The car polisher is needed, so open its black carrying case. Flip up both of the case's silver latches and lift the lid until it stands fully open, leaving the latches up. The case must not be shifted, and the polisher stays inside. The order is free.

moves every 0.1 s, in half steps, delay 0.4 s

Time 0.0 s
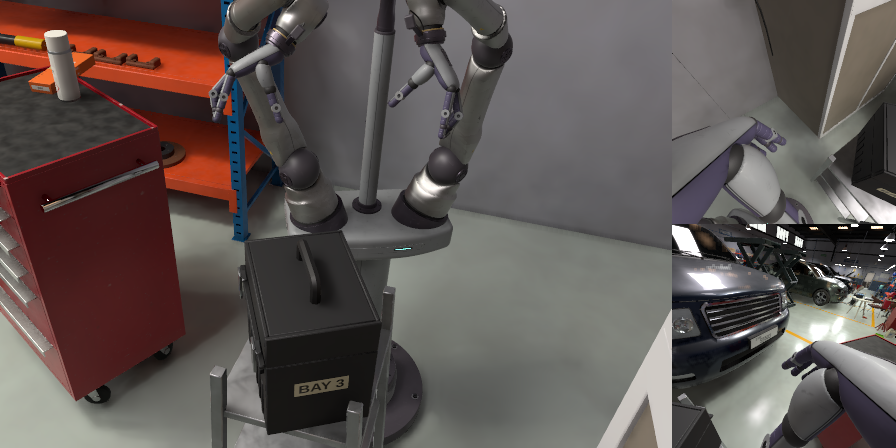C536 R462640530502590456400500494106t516488636i528615637m506616638r482616634 L550640537459590483416470546106t517512636i528385637m505384638r482384634

hold
Rm500498500
Rm500480500r501490502
Rm500458495r504459498
Rm500436476r506431479
Rm500441461r505432459
Rm500464467r503459464
Rr501483474
Rm500497494r500494487
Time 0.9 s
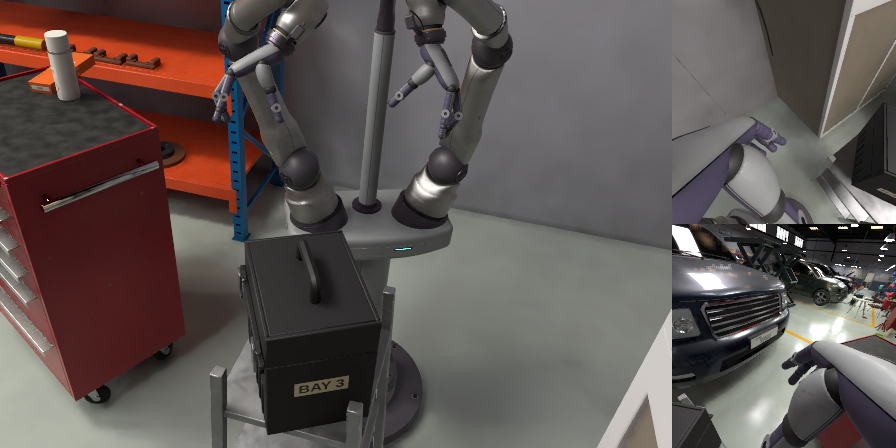C536 R462640530502590456400500494096t516488636i528615637m506585636r485589635 L551640537459590483416470546106t517512636i528385637m505384638r482384634

Ri500499500
R500506485497496503500t500506501i499494501
R498514462494488509500t500511501i499488501
R493524438490480514500t500513501i499486501
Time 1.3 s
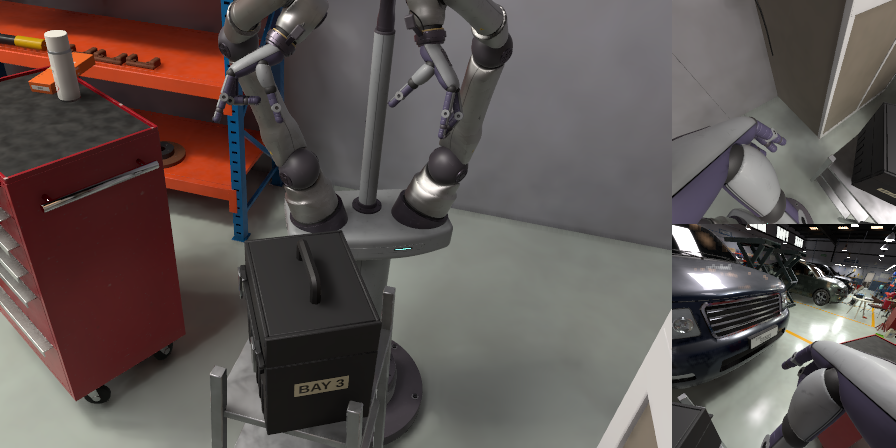C536 R462640530502590456400500494072t517488636i528615637m506537600r489533594 L551640537459590483416470546106t517512636i528385637m506384638r482384634

R490530419487474519500t500512500i499489500
R489530408486472523500t500511500i499490500
R490530404484470523500t500511500i499490500
R491530402484468523500t500512500i499490500
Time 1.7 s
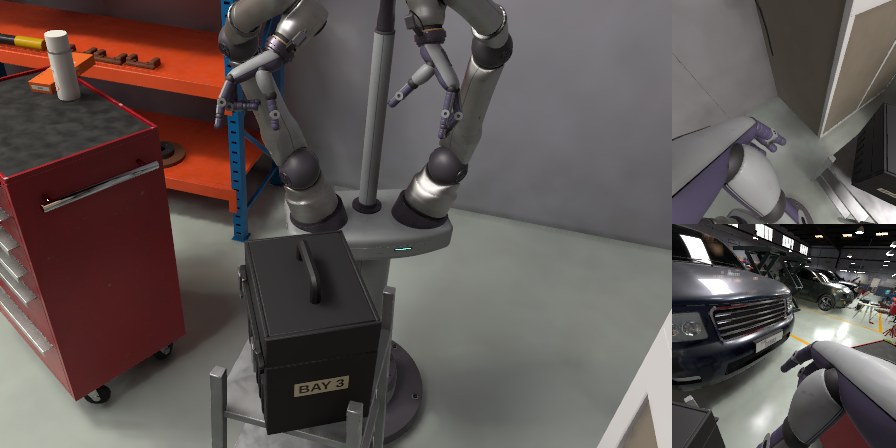C536 R461642524501588453401495488059t517496637i527606639m506537599r489531589 L551640537459590483416470546106t517512636i528385637m506384638r482384634

R488530404485468525500t500511500i499490500
R490530404485466525500t500504500i500495500
R489528406486464523500t500509499i499489498m500499498r500499498
R491528407486462523500t500499500i500496500m500499500r500500499
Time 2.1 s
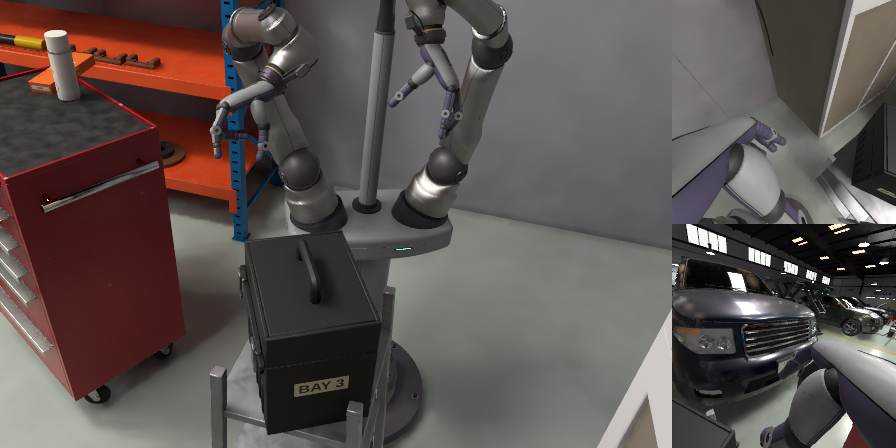C536 R459649503498583444408477469038t517510637i526592639m505537599r489531589 L550640537459590483416470546106t517512636i528385637m506384638r482384634

R493530407486460523500t500502500
R495530410488458522500t500509499i499490499m500500499r500500499
R494530414489458520500t501524495i498476493m500498495r500499495
R493532416489456518500t499500500i500502500m500501500r500500501
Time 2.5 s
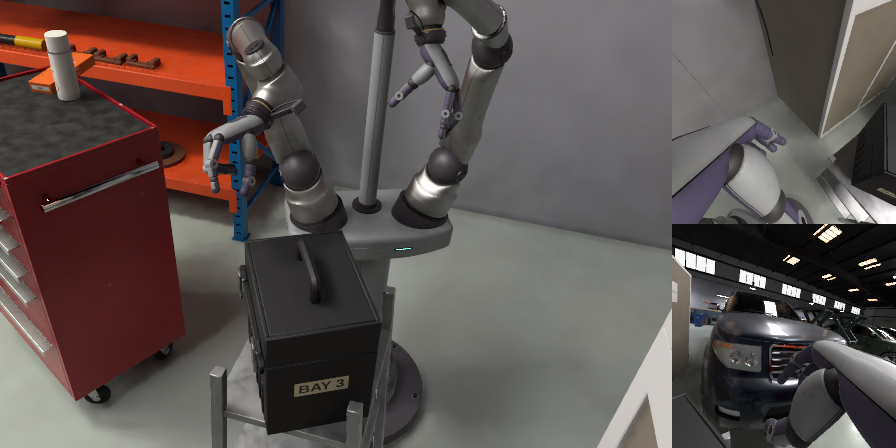C536 R457655482500577436424458450022t517520637i525581638m506536598r489530588 L551640537459590483416470546106t517512636i528385637m505384638r482384634

R493534417491454518500t500492501m500501502
R492534421489454518500
R489534425490452516500
R486534428490450514500
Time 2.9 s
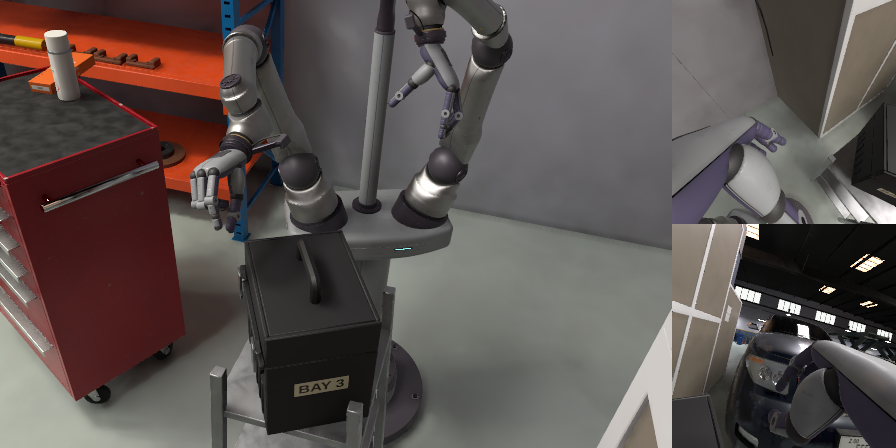C536 R456662462509572431451443434000t517534635i524565635m506535595r489530585 L551640537459590483416470546106t517512636i528385637m505384638r482384634

R483540431492450514500
R483544438490452516500
R486548443488452515500
R489550447487452517500
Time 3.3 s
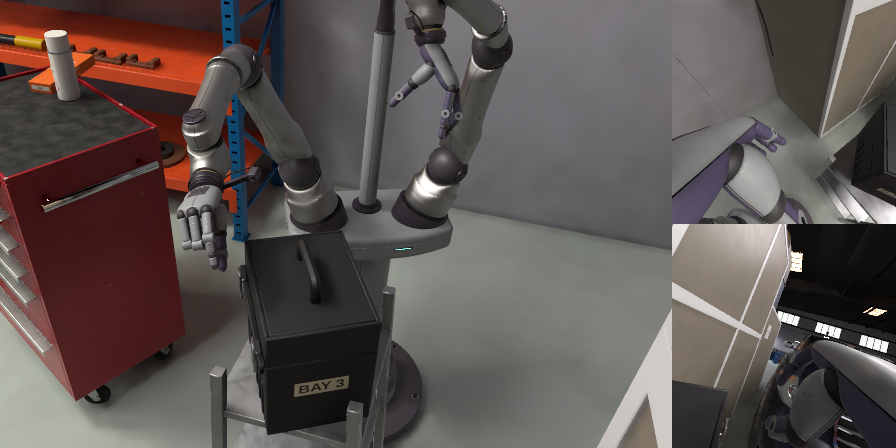C536 R455670445525570433485434426021t517521637i525581638m505536598r489531588 L551640537459590483416470546106t517512636i528385637m506384638r482384634

R495546457487456517500
R502540468490464514500
R506530479491474512500
R507520487492482508500
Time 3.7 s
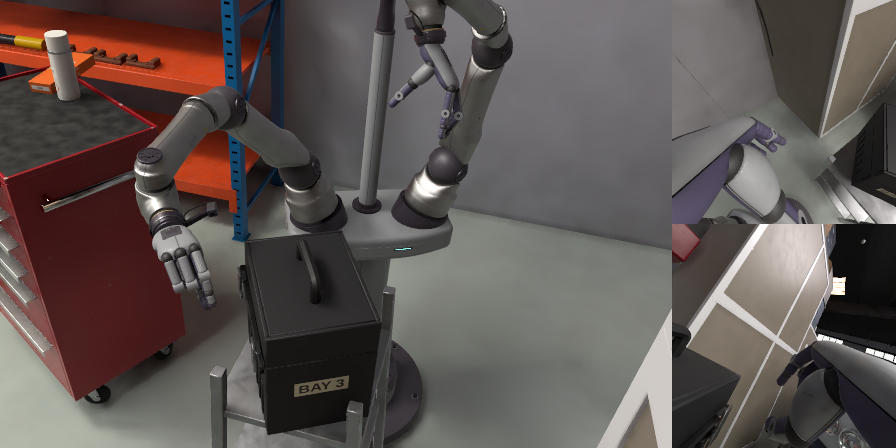C536 R452680432541569440520430432021t517521637i525581638m506536598r489531588 L550640537459590483416470546106t517512636i528385637m506384638r482384634

R506514491495490505500
R505508495497494503500
hold
hold
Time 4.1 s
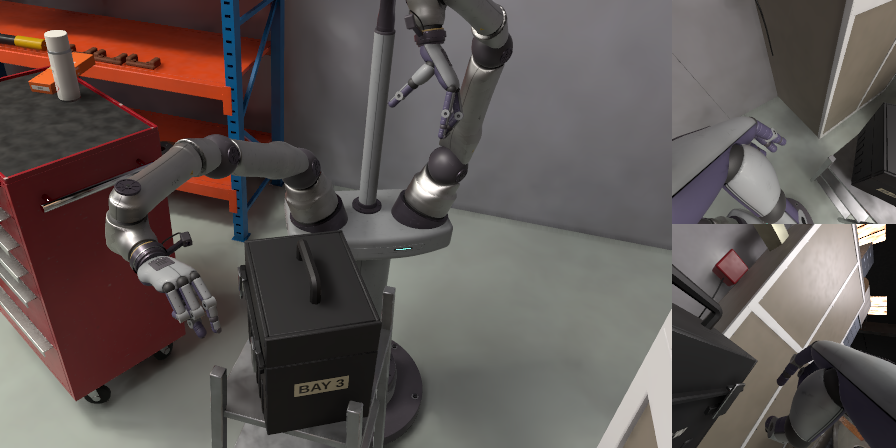C536 R453688426547570446544428445021t517521637i525581638m505536598r489531588 L550640537459590483416470546106t517512636i528385637m506384638r482384634

hold
hold
R525508507
R550518513
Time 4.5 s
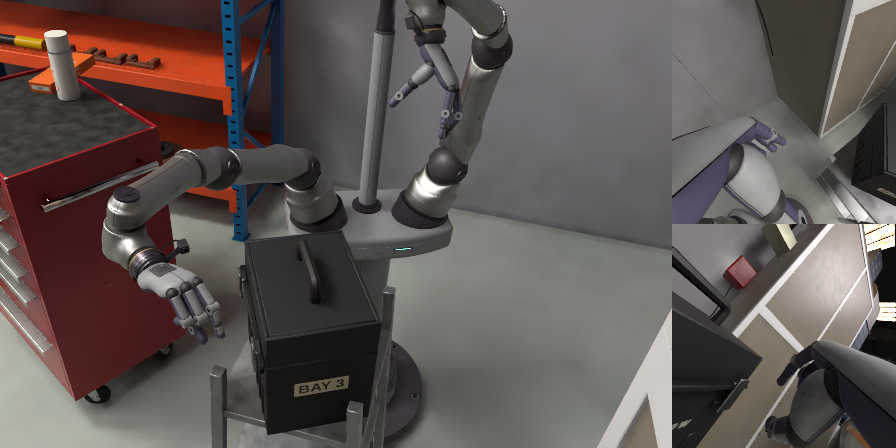C536 R454690425548570447547428449021t517521637i525581638m506536598r489531588 L551640537459590483416470546106t517512636i528385637m505384638r482384634

R560520516
R554522516
R540518513
R525516507
R512518503
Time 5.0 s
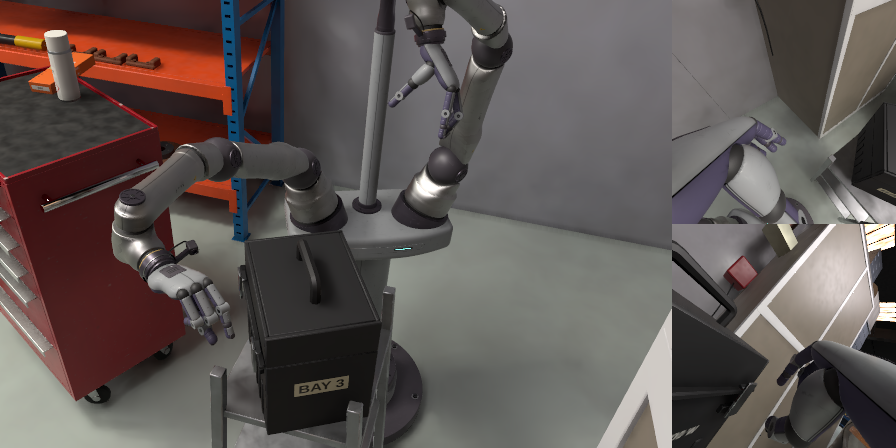C536 R459691427548570447547428449021t517521637i525581638m505536598r489531588 L551640537459590483416470546106t517512636i528385637m506384638r482384634

R502522501
R498524499i500501500
R496520499
R490518497
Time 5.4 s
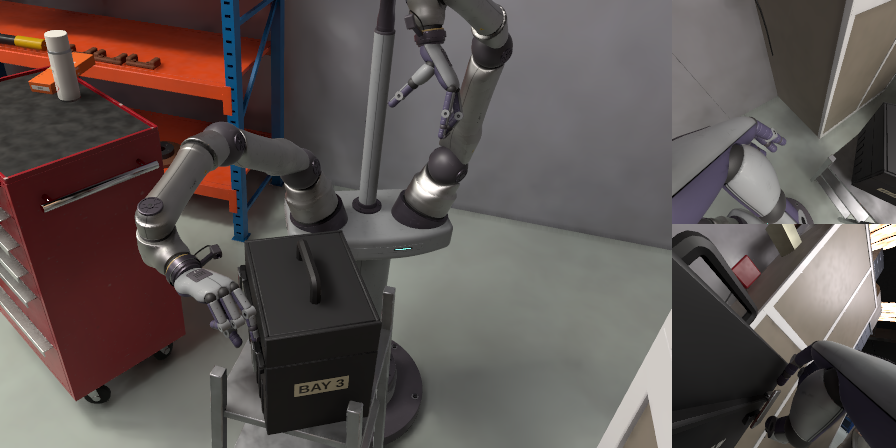C536 R468696429548570447547428448021t517521637i525581638m505536598r489531588 L550640537459590483416470546106t517512636i528385637m505384638r482384634

R485514494i500497500
R477510492
R475504493i500495499
R469510492i500494499
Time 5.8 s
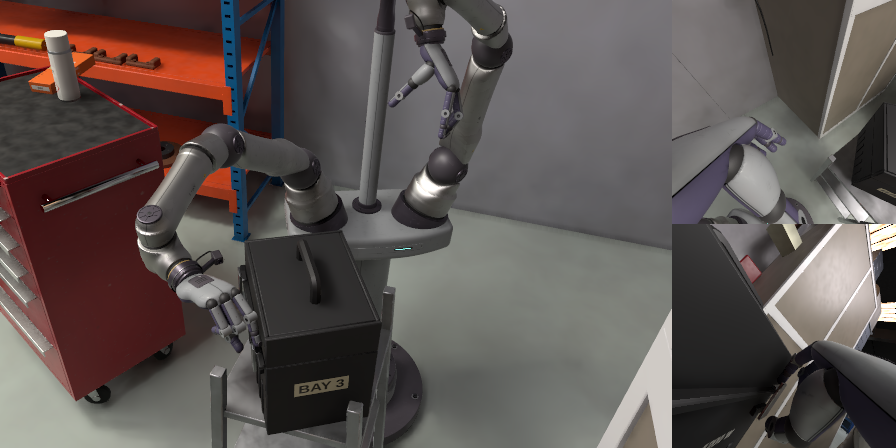C536 R468699429548569447547428449023t517521637i525584638m505536598r489531588 L551640537459590483416470546106t517512636i528385637m505384638r482384634

R465518491
R469524492i500496500
R475530493
R482526497
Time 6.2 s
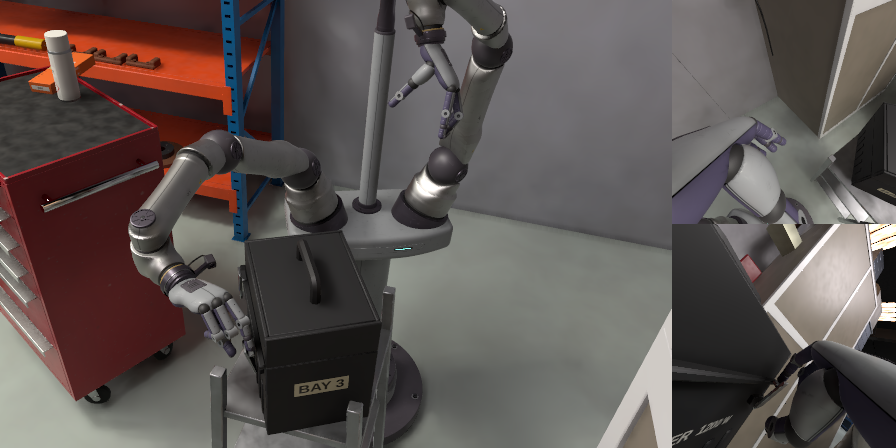C536 R464701428548570447547428449023t517521637i525584638m505536598r489531588 L551640537459590483416470546106t517512636i528385637m506384638r482384634

R490516499i500499500
R491488504i500502500
R487466511500498500500
R484450531498490506500i500502500
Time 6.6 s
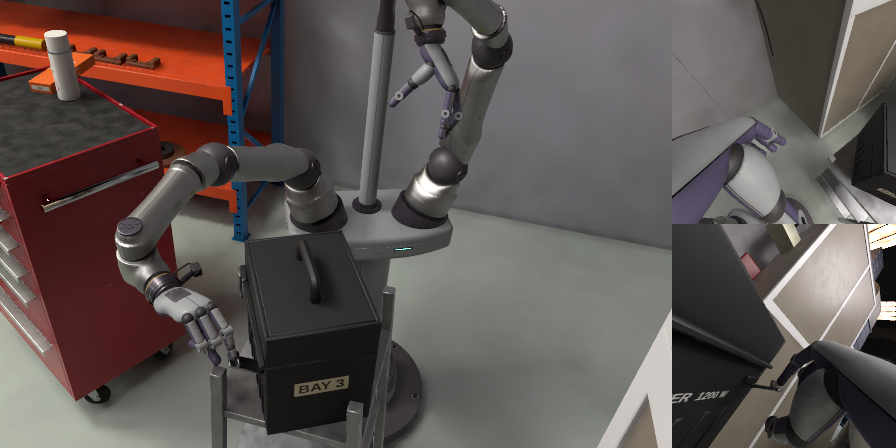C536 R458706427548570447547428449021t517521637i525580638m506536598r489531588 L551640537459590483416470546106t517512636i528385637m506384638r482384634

R480448551499480510500
R482456568501476513500i500501500
R486468577501476513500
R489476582499478510500
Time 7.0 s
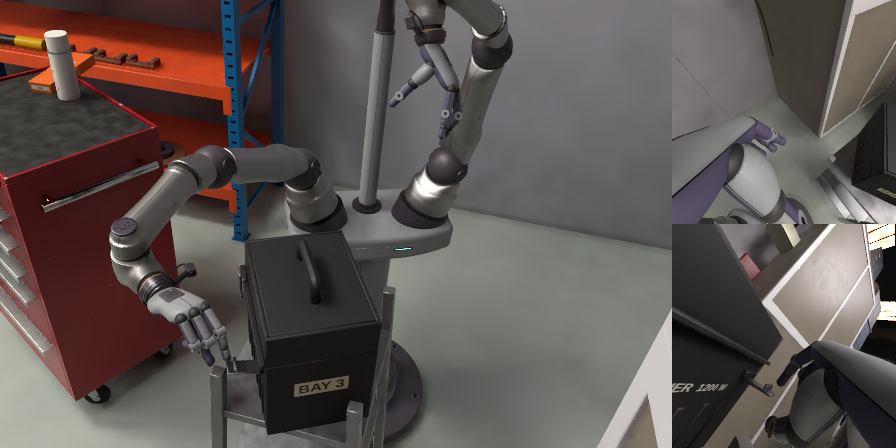C536 R455705428549570447547428449021t517521637i525580638m506536598r489531588 L551640537459590483416470546106t517512636i528385637m505384638r482384634

R488482584500478508500
R492484585500478508500
R493488583501480511500
R493492573502484509500
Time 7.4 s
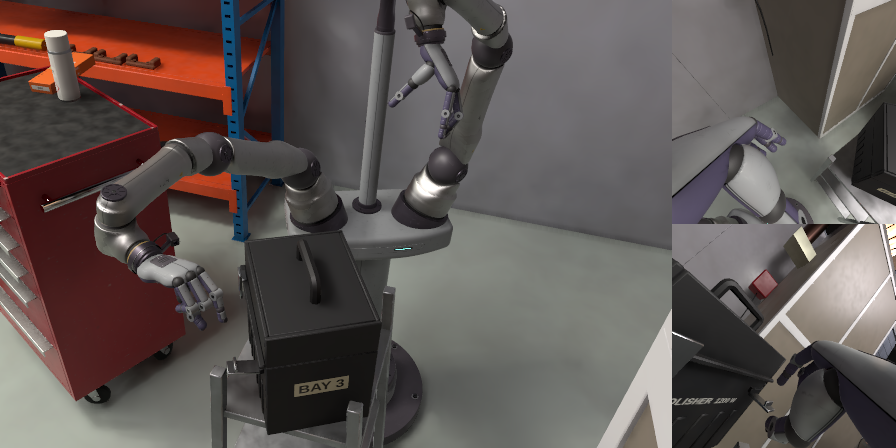C536 R451695442550574455561433458021t517521637i525581638m506536598r489531588 L551640537459590483416470546106t517512636i528385637m505384638r482384634

R497494559500486506500
R498496541501488504500
R499498527
R499500512
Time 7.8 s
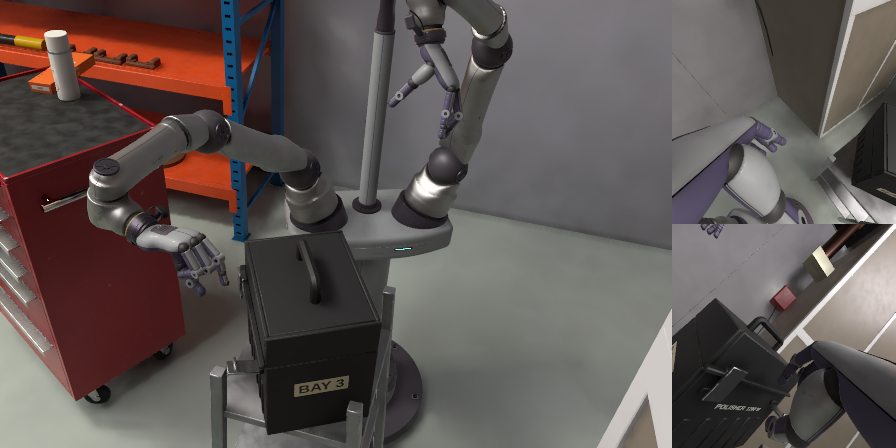C536 R449691460551577462571437469022t517521637i525581638m505536598r489531588 L551640537459590483416470546106t517512636i528385637m505384638r482384634

R501500504500498500500
hold
hold
R523510506
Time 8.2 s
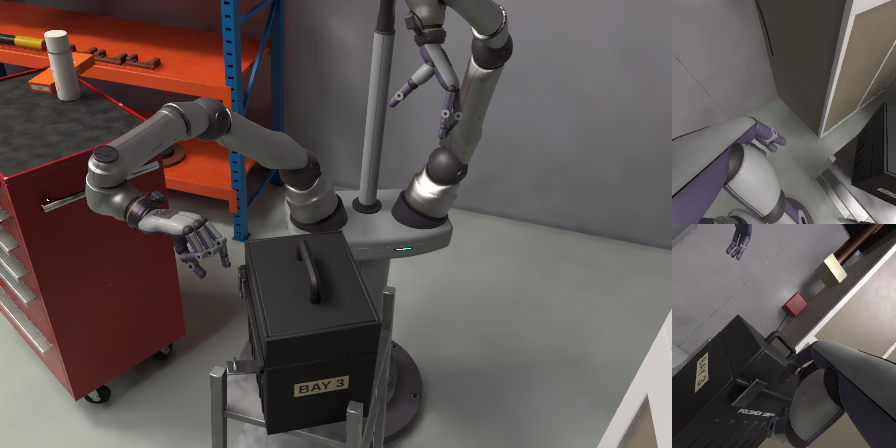C536 R448691470551579466576440474022t517521637i525581638m505536598r489531588 L550640537459590483416470546106t517512636i528385637m506384638r482384634

R545520510
R539518508
R523516506
R512518503
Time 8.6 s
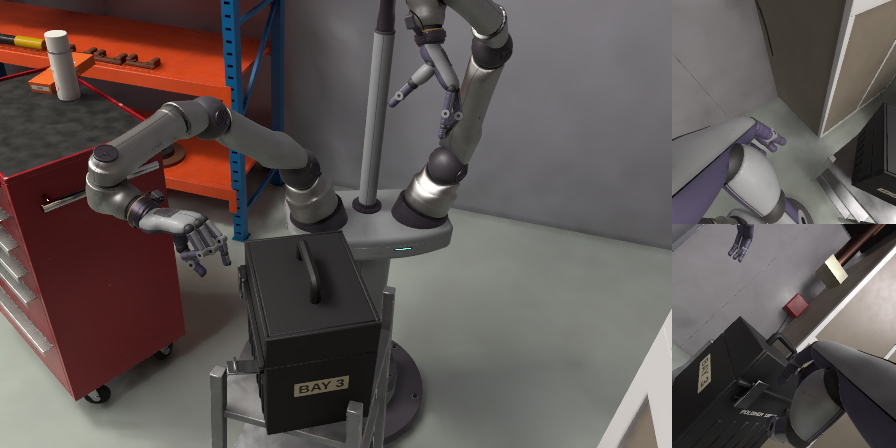C536 R448691471551579466576440475022t517521637i525581638m506536598r489531588 L550640537459590483416470546106t517512636i528385637m506384638r482384634

R504522501
R500524500
R498524499i500503501
R492522498
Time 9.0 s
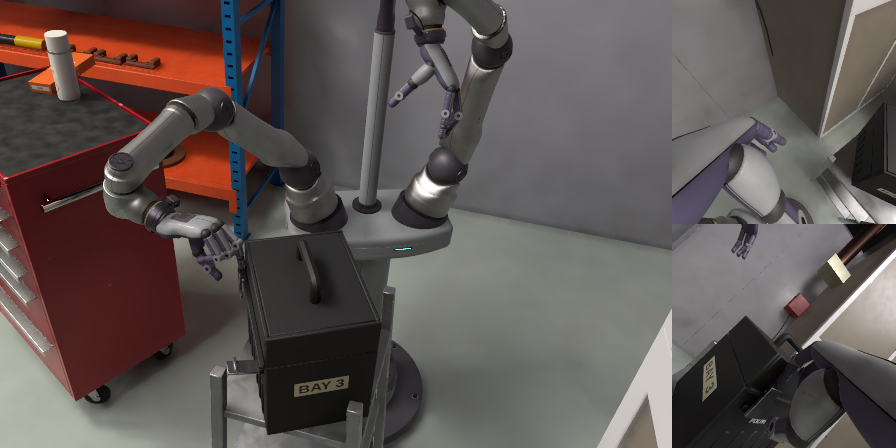C536 R456694473551579466576440475022t517521637i525581638m505536598r489531588 L550640537459590483416470546106t517512636i528385637m505384638r482384634

R487518495
R481510493i500498500
R475506493i500496499
R469512492i500494499
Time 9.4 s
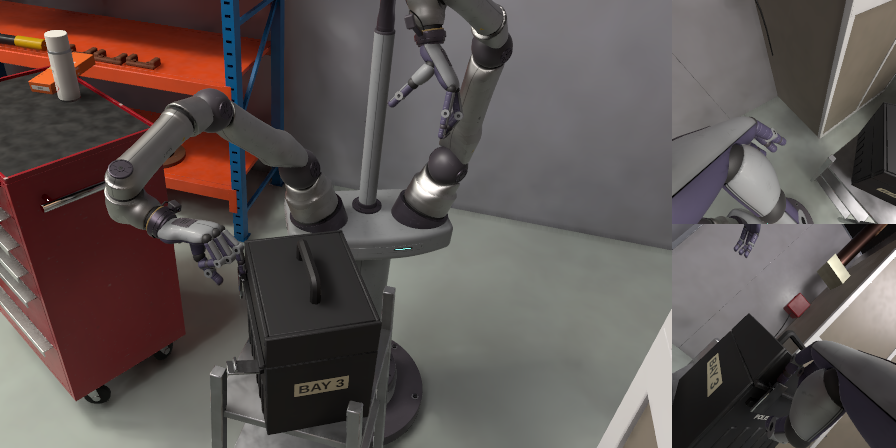C536 R456698473552578466575439475022t517521637i525582638m505536598r489531588 L550640537459590483416470546106t517512636i528385637m505384638r482384634

R465520491i500494499
R467528491i500494500
R473534493
R482528497
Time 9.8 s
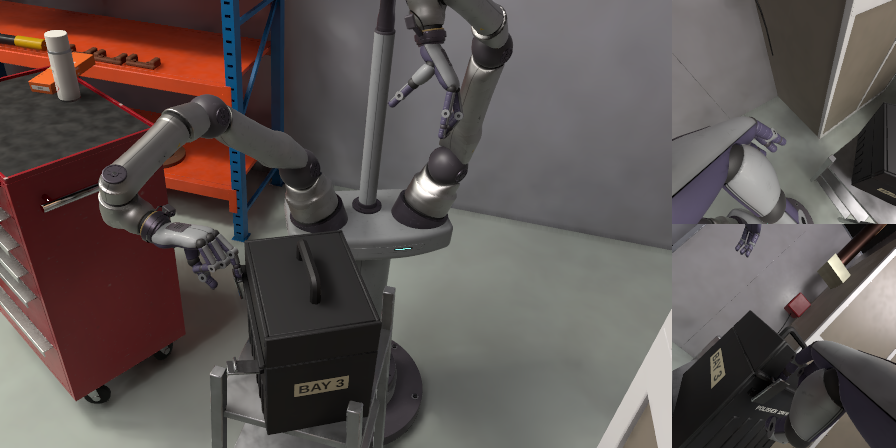C536 R452700472552578466575439475024t517521637i526586639m506536598r489531588 L551640537459590483416470546106t517512636i528385637m506384638r482384634

R488514499
R488490497i500502500
R486472496
R492476498i500502500
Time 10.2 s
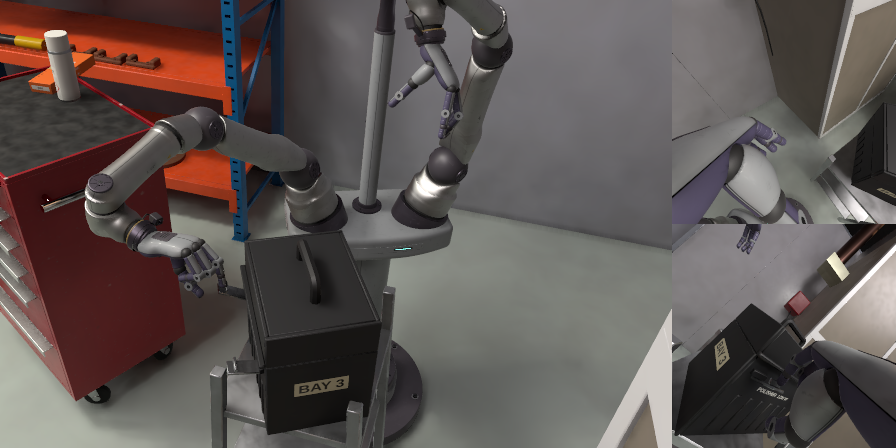C536 R446705470552579466576440475021t517521637i525579638m506536598r489531588 L550640537459590483416470546106t517512636i528385637m505384638r482384634

hold
R500498500
hold
hold
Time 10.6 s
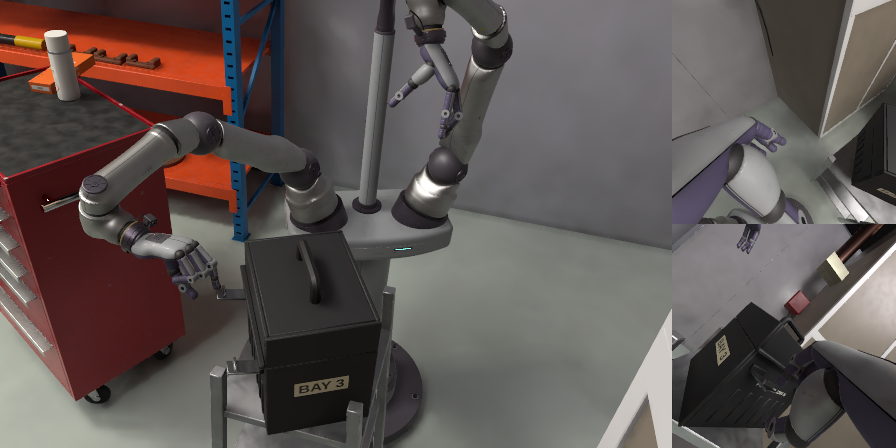C536 R443704470551579466576440475021t517521637i525580638m505536598r489531588 L551640537459590483416470546106t517512636i528385637m505384638r482384634

hold
R498494485501500496500t500495500i501506500
R496490468500502492500t500489500i501511500
R499500456501502488500t500484500i502516500
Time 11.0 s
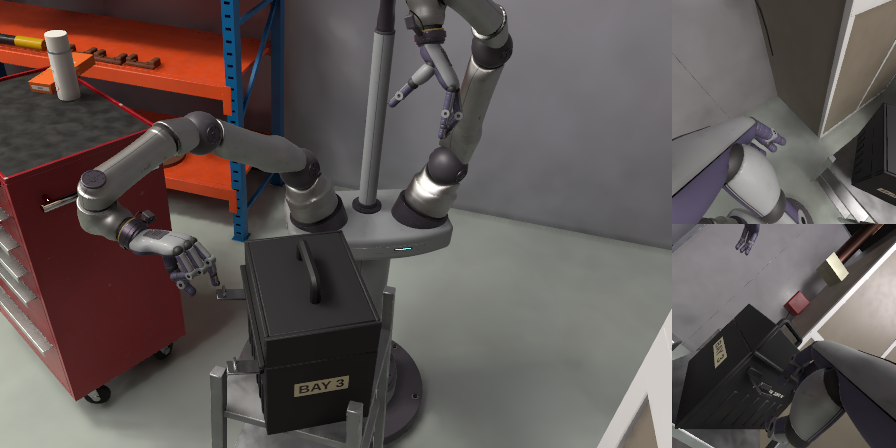C536 R443702469551579466576440475021t517521637i525581638m505536598r489531588 L551640537459590483416470546106t517512636i528385637m506384638r482384634

R503510451500502485500t500482500i502517500
R509522451500502484500t500484500i502515500
R516528457502502486500t500490500
R520534462501502488500
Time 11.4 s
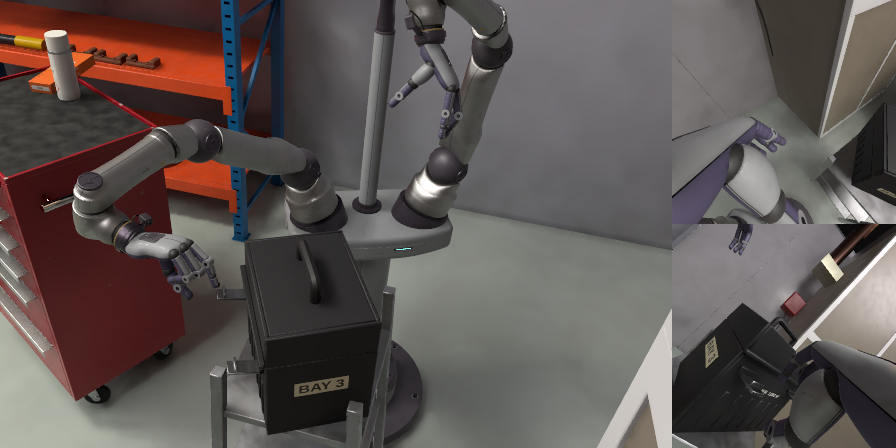C536 R442701465554577466573437474032t517514637i526589638m506536598r489531588 L551640537459590483416470546106t517512636i528385637m506384638r482384634

R525536467499502487500
R531538477501502488500
R535534484501502490500
R537526493500502492500
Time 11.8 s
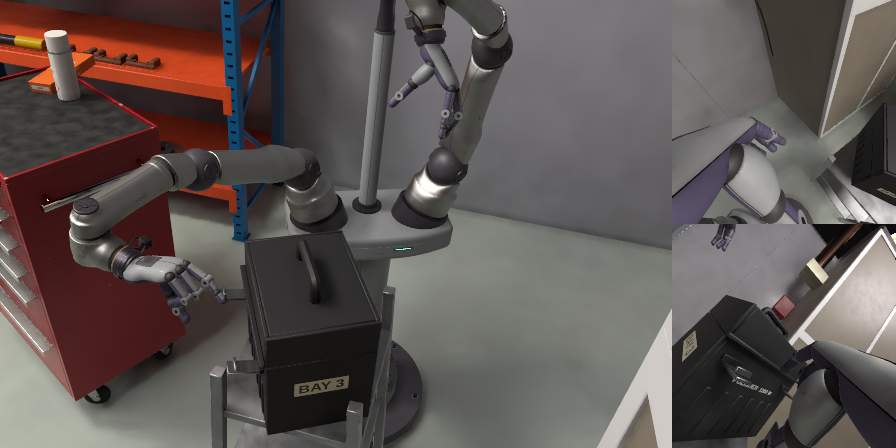C536 R445706455562571466566430472059t517496637i528606638m506536598r489531588 L551640537459590483416470546106t517512636i528385637m506384638r482384634

R535520501
R530508506499500498500
R525498507
R515486504
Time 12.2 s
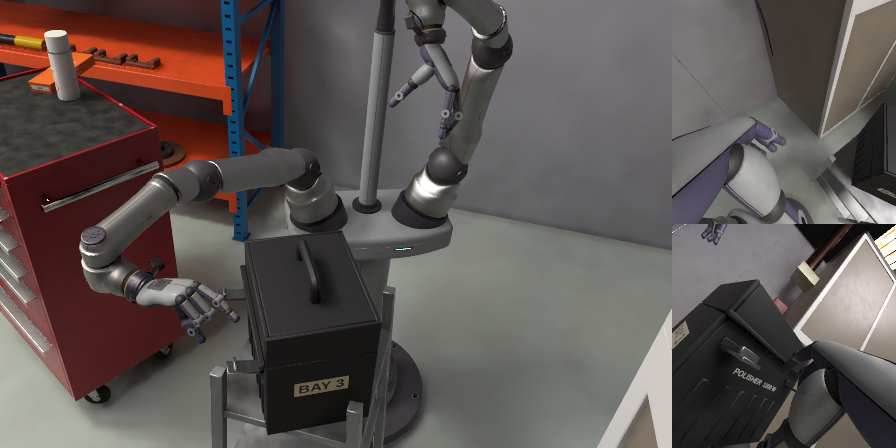C536 R452713450567566466559425471060t517495637i528606638m506536598r489531588 L550640537459590483416470546106t517512636i528385637m505384638r482384634

R506474502
R506464502
R508456502i501505499
R512446503i501508498
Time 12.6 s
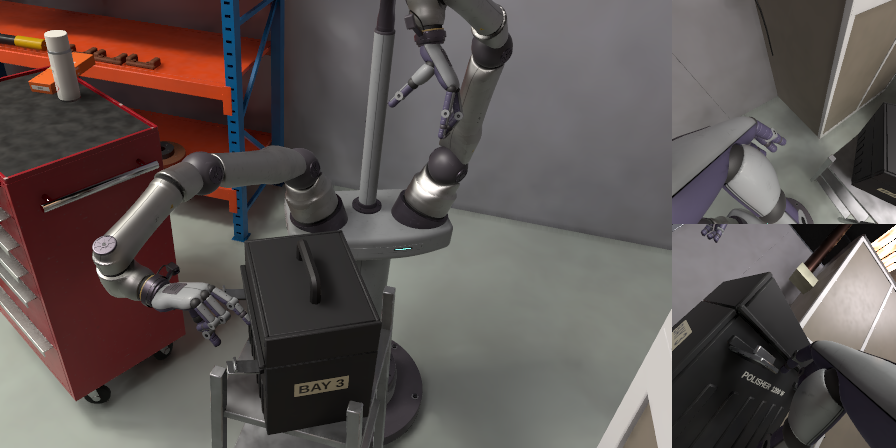C536 R458714451568564465557423471059t517495637i527605639m506536598r489531588 L550640537459590483416470546106t517512636i528385637m505384638r482384634

R517438505496498501500i501509498
R524430504494498500500i501511498
R530420506494498500500i501511498
R539416508491498502500i501510498
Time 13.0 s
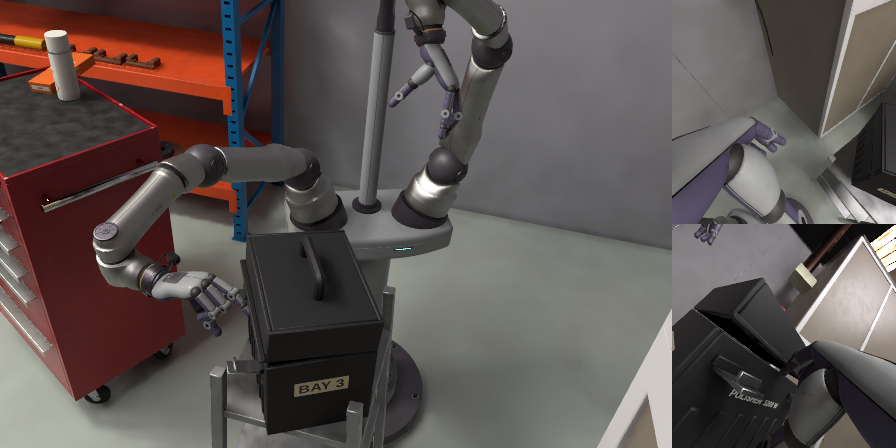C536 R459707451568564465557423471056t517495637i527600639m506536598r489531588 L550640537459590483416470546106t517512636i528385637m505384638r482384634

R549414511491498502500i501508498
R557418513491498502500
R562424514492498500500
R566430515492500500500i500503499
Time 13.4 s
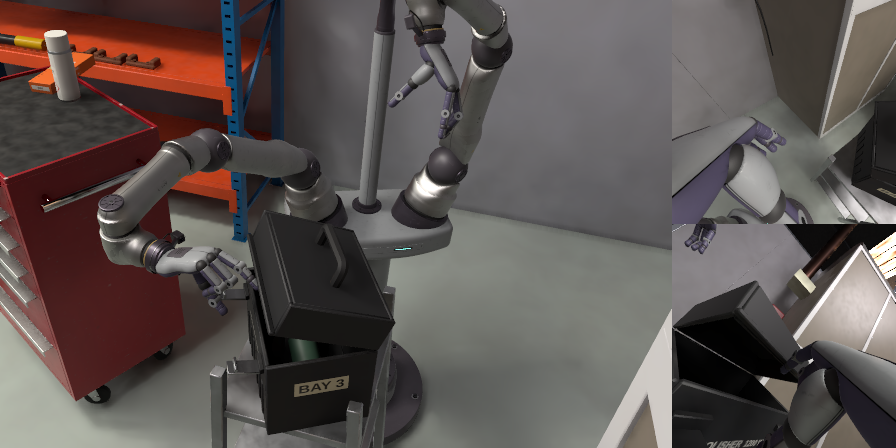C536 R462693452569563463557422473059t517495637i527605638m505536598r489531588 L550640537459590483416470546106t517512636i528385637m506384638r482384634

R572436517492500500500i500502500
R576446518494500500500i500501500
R576458518494500500500
R574468517494498500500i500501500
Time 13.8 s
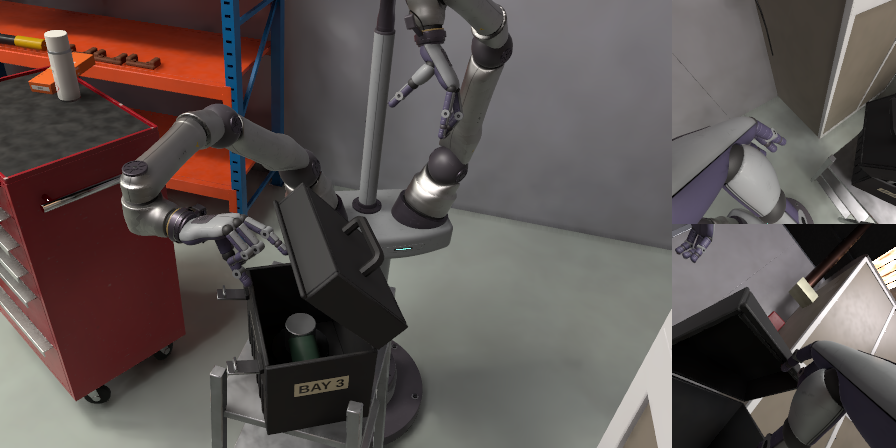C536 R476674455569560460557421479061t517495637i528610637m506536598r489531588 L550640537459590483416470546106t517512636i528385637m506384638r482384634

R574476517494498498500i500499500
R568484516494500498500
R562490514494500500500i500497500
R553496512
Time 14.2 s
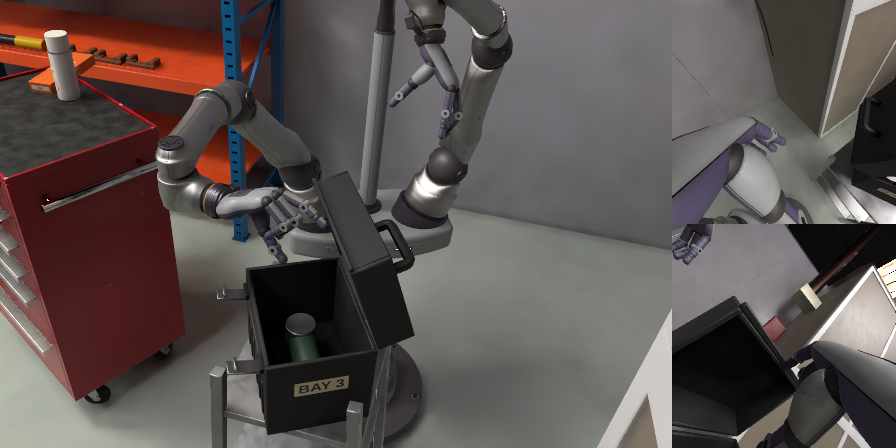C536 R493663458569558457557420483061t517495637i528609638m505536598r489531588 L550640537459590483416470546106t517512636i528385637m505384638r482384634

R541498509498500499500
R531500508
R523500506
R514500504
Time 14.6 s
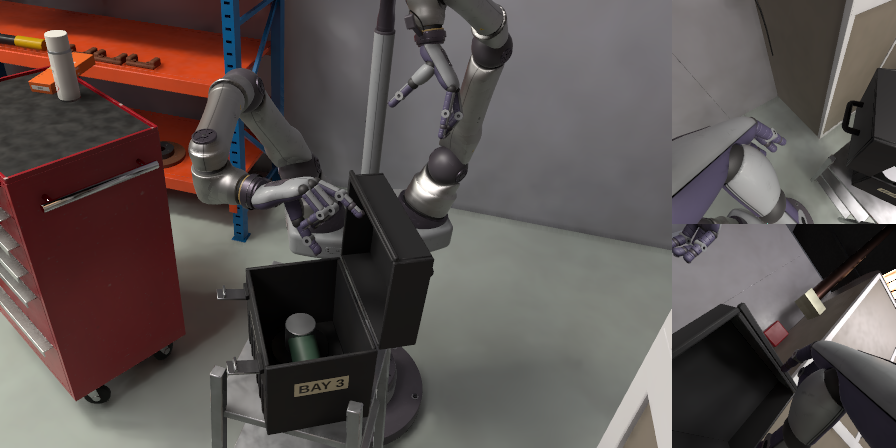C536 R508660462569557455557419486060t517495637i528607638m505536598r489531588 L551640537459590483416470546106t517512636i528385637m505384638r482384634

hold
hold
R479500501t500498500i500501501
R456498503t500493499i501507500
